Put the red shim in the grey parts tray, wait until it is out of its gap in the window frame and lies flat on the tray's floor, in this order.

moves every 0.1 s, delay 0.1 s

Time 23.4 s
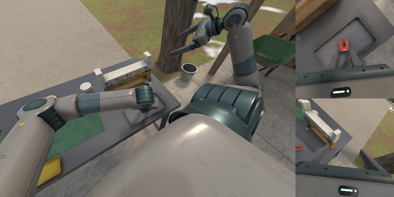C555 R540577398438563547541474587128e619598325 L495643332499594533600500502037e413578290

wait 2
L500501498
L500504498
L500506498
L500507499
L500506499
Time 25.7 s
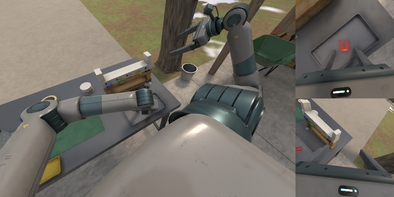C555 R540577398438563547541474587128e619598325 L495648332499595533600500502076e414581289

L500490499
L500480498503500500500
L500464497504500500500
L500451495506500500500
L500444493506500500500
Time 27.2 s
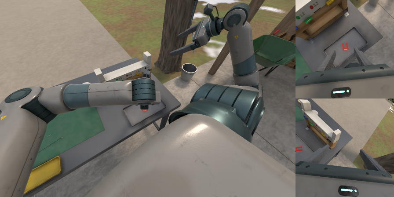C555 R540577398438563547541474587128e619598325 L495621329499591543600500502076e412567292

hold
hold
hold
hold
hold
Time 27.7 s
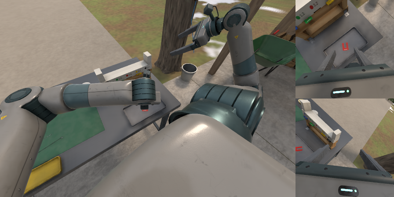C555 R540577398438563547541474587128e619598325 L495621329499591542600500502076e412567292

hold
hold
hold
hold
hold
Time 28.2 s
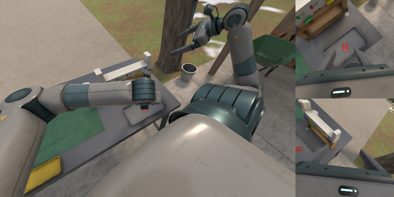C555 R540577398438563547541474587128e619598325 L495621329499591542600500502076e412567292

done
